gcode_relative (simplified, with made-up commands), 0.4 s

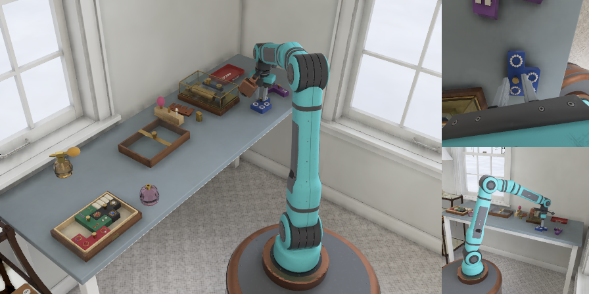R 700 -203 806, 0 0 -100, -81 -58 0, 26. Base. Camera -862 846 1956, 70 -38 -61, -46 -89 2

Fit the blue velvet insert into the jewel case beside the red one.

G91 G1 X-0.3 Y-0.5 Z-2.7 A0.0 B0.0 C0.0 S25.7
